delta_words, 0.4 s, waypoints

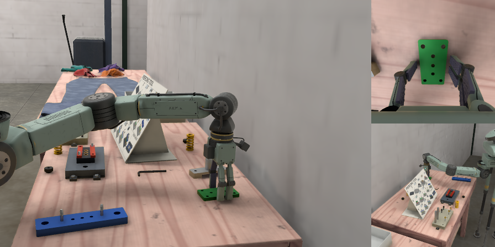R 112 478 1105, 0 100 0, 33 0 -94, 74. Base. Camera 497, 1 25 97, 100 -4 0

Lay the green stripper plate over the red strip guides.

R near 1 close 20 B500501500
